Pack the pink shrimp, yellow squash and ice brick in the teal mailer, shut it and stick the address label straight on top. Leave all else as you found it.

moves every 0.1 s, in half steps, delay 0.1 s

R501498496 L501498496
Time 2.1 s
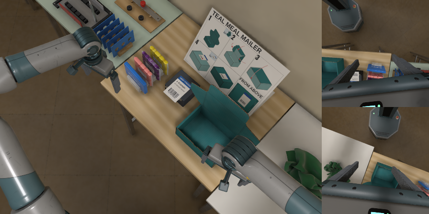C568 R553766297500600500417500555128e605688230 L447767383500600500416500555128e380687331

R501494496 L501494496
R501484497e499488504 L501482496e506486504
R501468497e499472504 L501466497e506470504
R499452498e499456504 L501450497e508454504
R499438496e499450503 L501438496e507446502
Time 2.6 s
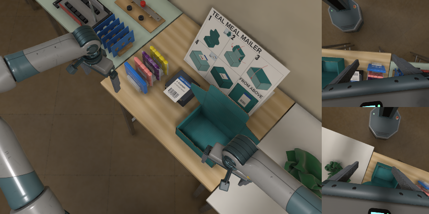C568 R553763297500600500417500555128e605686230 L447764383500600500416500555128e380684331

R501436496e499448503 L501436496e507444502
R501438496e501448502 L501436496e507444502
R501446496e501450502 L499442498e508446504
R499446498e499450503 L499444498e508448504
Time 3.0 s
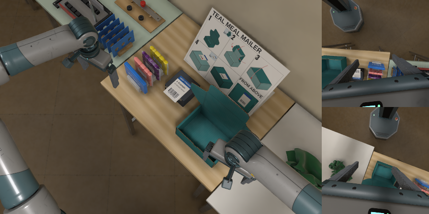C568 R553753297500600500417500555128e605676230 L447754383500600500416500555128e380675331

R501448497e499452503 L499448498e506450504
R501448497e499452504 L501446496e506450504
R501448496e501452504 L501446496e506448504
R501446496e501452504 L501446496e506448504
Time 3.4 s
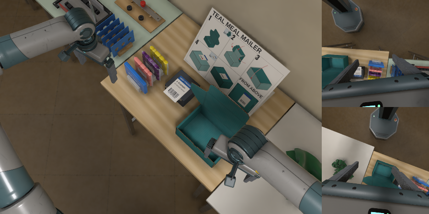C568 R553744297500600500417500555128e605667230 L447745383500600500416500555128e380666330

R499452496e501452504 L501450496e506450504
R501464496e502460506 L501462496e506456506
R501480496
hold
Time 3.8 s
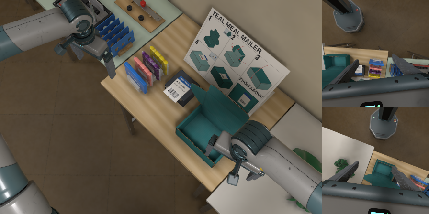C568 R553735297500600500417500555128e605658230 L447736383500600500416500555128e380657331

hold
hold
hold
hold
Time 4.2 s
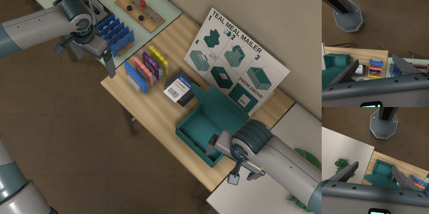C568 R553735297500600500417500555128e605657230 L447736383500600500416500555128e380656331

B500503498
B499511494
B498524487
B498536480
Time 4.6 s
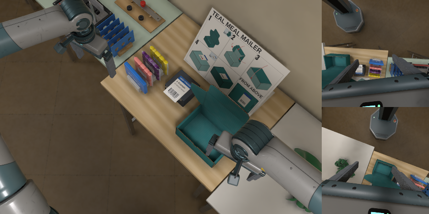C568 R553735297500600500417500556128e604657230 L447735384500600500417500556128e380656332

B498546474
B498553471
B498557468
B498558467
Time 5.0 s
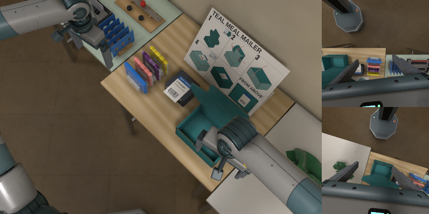C568 R543735300500600500421500561128e590657229 L444735394500600500421500561128e373656347

B498556468
B498552471
R503498495 B498544475
B498534480
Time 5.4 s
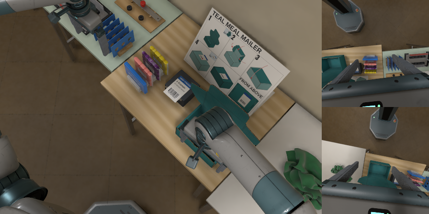C568 R532735306500600500427500569128e572657230 L442736409500600500427500568128e368655368

B498523487
hold
L504494492
hold
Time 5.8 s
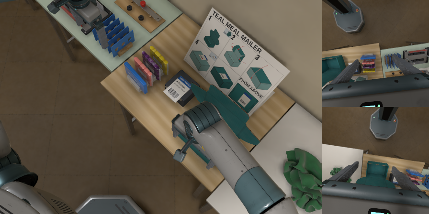C568 R526734308500600500430500572128e564657231 L441736415500600499430500571128e366655377

hold
hold
hold
hold
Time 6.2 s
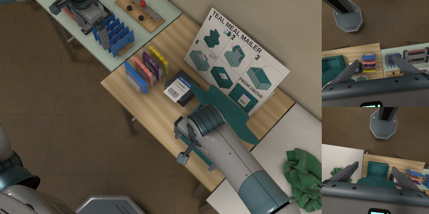C568 R528735307500600500430500572128e564657231 L442735414500600500430500571128e366655377

hold
hold
hold
hold
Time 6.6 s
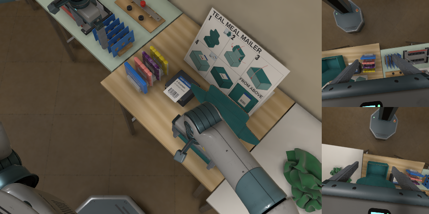C568 R527734308500600500430500571128e563657231 L441736414500600500430500571128e365655377

hold
hold
hold
L495496497
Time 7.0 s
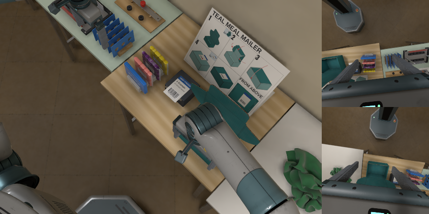C568 R527735308500600500430500571128e563657231 L442735414500600500430500571128e365655377

L489496499
L478496503503502501500
L466496507503504501500e484500495
L453496511504506501500e474500492
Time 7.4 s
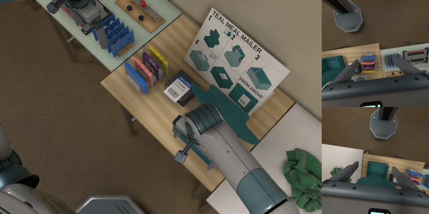C568 R527735308500600500430500571128e563657231 L440735415500600500430500572128e364656377

L444496515505508503500e467502490
L434498516503508503500e461508490
L427500514503510503500e456510489
L420504514503512503500e449514487
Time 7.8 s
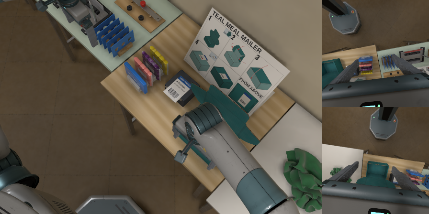C568 R527735308500600500430500571128e563657231 L431735418499600502433498575128e357657375

L413510512503514503500e442518485
L408514510501516504500e441524486
L408520508501516504500e440528484
L408528503499518504500e438536485
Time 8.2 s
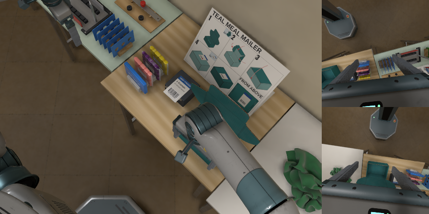C568 R527734308500600500430500571128e564657231 L416737420498600504440496580128e346660372

L410536496499522504500e438542485
L415542492497526503500e441548486
L422550488497528503500e442552485
L431556483494530502500e447558488
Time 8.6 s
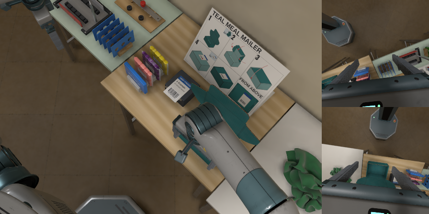C568 R527734308500600500430500571128e564657231 L400743421497600503451496587128e333668368

L442562477494532502500
L454566475494536502500
L468570473494538500500e466576499
L481572468494542500500e473580503
